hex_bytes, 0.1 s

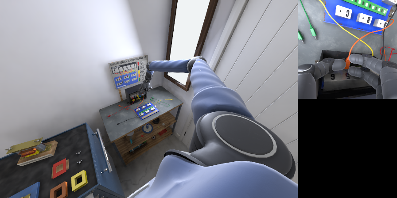R -73 737 905, -30 95 -6, -71 -27 -65, 6, tips 0 -15 159, 15 13 160, -15 13 160. Base. Head -41 41. Camera 1642, 0 67 75, 100 0 0

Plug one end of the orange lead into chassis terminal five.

8588167FB800800800EF6800800800800800800800800800800800800800800
